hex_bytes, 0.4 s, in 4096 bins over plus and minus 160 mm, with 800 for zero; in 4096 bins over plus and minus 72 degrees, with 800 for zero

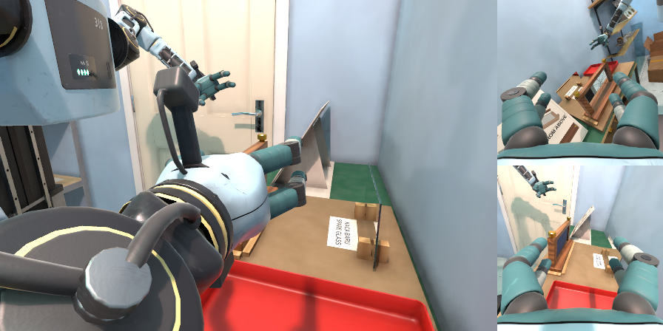R -5 86 270, 24 4 97, 96 -18 -23, 93, tips 19 -54 131, 19 55 132, -19 55 132, -19 -55 132. L -104 12 843, 38 4 -93, -82 48 -31, 94, tips 19 55 131, 19 -55 131, -19 -55 131, -19 55 131. Base. Camera 328, 0 29 96, 100 1 0

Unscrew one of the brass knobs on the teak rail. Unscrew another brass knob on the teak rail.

87575198397B89C6DC6FE8008C77FB8007408018007408018008C08017747FC931795917CA970E8007337FB8008D08028008D0802800730802800800800
